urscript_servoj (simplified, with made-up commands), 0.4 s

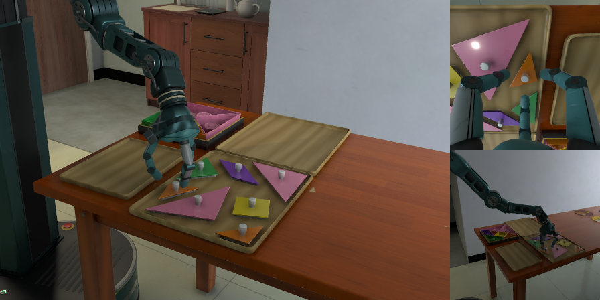R joints 32 33 46 -13 -41 -160, 526 -297 54, 0 0 -100, -70 71 0, 60, tips 0 -39 153, 33 19 153, -33 19 153. Torso joints 750. Base. Camera 828 -1194 530, -19 90 -40, 97 23 4
servoj([0.5565, 0.5804, 0.8051, -0.2311, -0.7153, -2.7869])
rq_move(152)
set_thumb([0.000, -0.039, 0.153])
set_index([0.033, 0.019, 0.153])
set_middle([-0.033, 0.019, 0.153])
set_torso([0.750])
set_base([0.000, 0.000, 0.0000])

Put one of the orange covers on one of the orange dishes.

servoj([0.5550, 0.5946, 0.7475, -0.2455, -0.6730, -2.7685])
rq_move(178)
set_thumb([0.000, -0.030, 0.153])
set_index([0.025, 0.014, 0.153])
set_middle([-0.025, 0.015, 0.153])
set_base([0.000, 0.000, -0.0002])
